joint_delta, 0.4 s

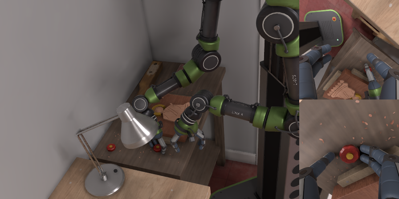R joints 1 2 71 36 -90 63, 428 -164 17, 1 -1 -100, 34 -94 1, 53, tips 0 -39 145, 12 31 147, -12 31 147. L joints -44 -19 115 -23 -64 -142, 335 28 160, -1 -1 -100, 99 -17 -1, 75, tips 0 47 145, 12 -45 147, -12 -45 146. Torso joints 827. Base. Camera 631 1034 1275, -14 -77 -63, -94 30 -16

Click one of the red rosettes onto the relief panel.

R499500497495505500492t500501500i500492500m500493500 L500501500500499499499t500500500i500500500m500499499 B500500500
